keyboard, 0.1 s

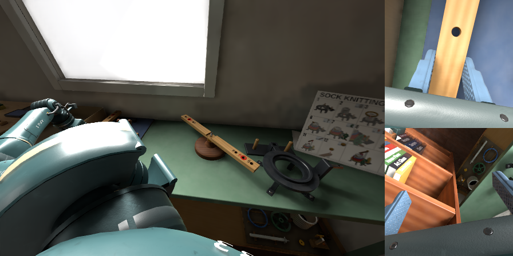R 449 73 -65, 0 100 0, -61 0 79, 110. L -535 419 503, 4 94 34, 99 0 -12, 36. Base. Head 52 36. Camera 479, 0 59 81, 100 0 0

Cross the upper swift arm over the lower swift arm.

L> d1 r11 s3 x35
